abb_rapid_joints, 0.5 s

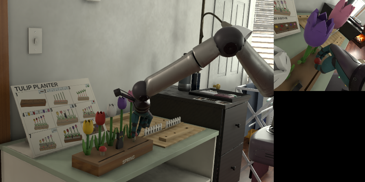R joints -54 52 -32 81 -17 51 115, 595 216 86, 16 7 -98, 39 -92 0, 21, tips 14 27 125, 24 63 126, 6 63 126, -10 43 56, -22 42 51. Torso joints 614. Base. Camera -197 1248 495, 60 -78 -17, -79 -61 5
MoveAbsJ [-54.2,52.2,-32.3,80.5,-16.9,51.2,114.6], vmax, fine, tool0;
g_MoveTo 20.8;
Set_thumb [14.0,27.4,124.5];
Set_index [23.9,63.4,125.7];
Set_middle [5.7,63.1,125.6];
Set_ring [-9.7,42.6,56.0];
Set_little [-21.9,41.9,50.6];
Set_torso [613.7];
Set_base [0.0,0.0,0.0];

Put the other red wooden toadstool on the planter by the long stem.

MoveAbsJ [-54.2,53.4,-32.2,80.5,-16.7,50.2,115.3], vmax, fine, tool0;
g_MoveTo 5.8;
Set_thumb [15.2,40.2,121.5];
Set_index [22.2,55.1,122.9];
Set_middle [5.6,57.7,123.4];
Set_ring [-9.8,42.7,55.8];
Set_little [-21.6,41.9,50.6];
Set_base [0.1,0.0,0.0];
